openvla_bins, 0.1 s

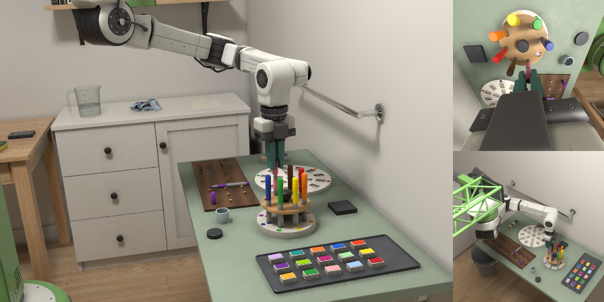R 125 32 1203, 5 95 32, -93 16 -32, 13. Base. Camera 1334, -5 -95 -32

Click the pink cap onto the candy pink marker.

128 133 129 128 128 128 1 128 128 128
